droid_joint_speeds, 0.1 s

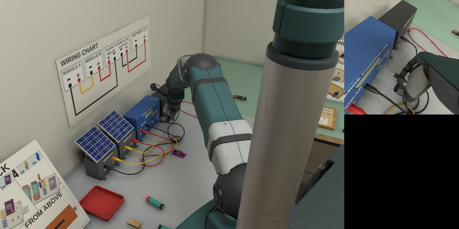R joints 33 66 62 33 47, 665 -347 45, 14 43 -89, 29 -88 -38, 0, tips 18 36 106, 19 54 108, 6 45 63. Torso joints 686. Base. Camera -156 405 811, 60 -58 -54, -70 -72 0

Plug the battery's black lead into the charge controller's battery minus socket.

[-0.02, 0.09, -0.13, 0.04, 0.02, 1.00, 0.000, 0.000, 0.000, 0.000, 0.000, 0.000, 0.000, 0.000, 0.000, 0.000, 0.000, 0.000, 0.00]
